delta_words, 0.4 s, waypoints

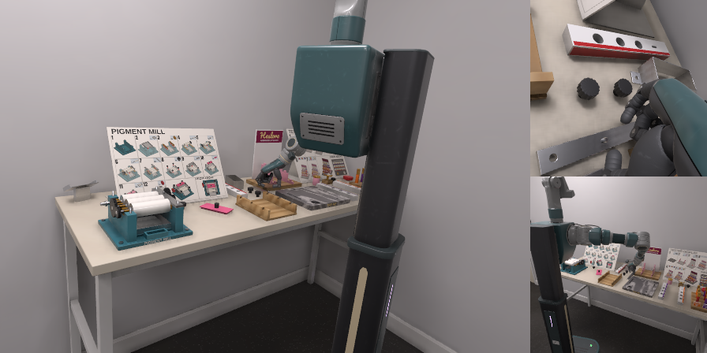R 51 386 1375, 2 100 1, -100 2 7, 19, tips 17 23 106, 17 71 108, 6 43 74, -10 40 66, -21 39 59. Base. Camera 1213, 2 24 97, 100 -9 0

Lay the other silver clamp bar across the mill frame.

R left 6 away 3 tipnear 1 ccw 27 open 1t500500500i500500500m499500500r500500500l500500500 B500500500
